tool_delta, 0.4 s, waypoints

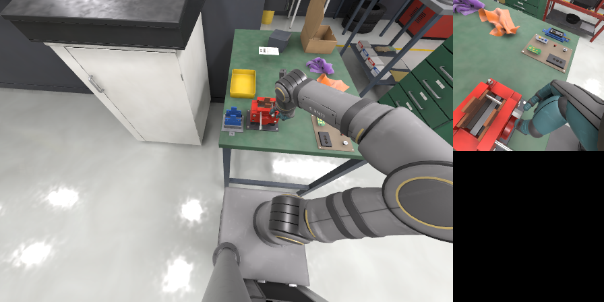R 192 452 416, -37 81 45, 89 45 -9, 10, tips 13 23 104, 13 56 105, 6 36 63. Base. Camera 564, 0 87 49, 100 0 0

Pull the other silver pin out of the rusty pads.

R504503513500501500494t500504500i500494500m500500500
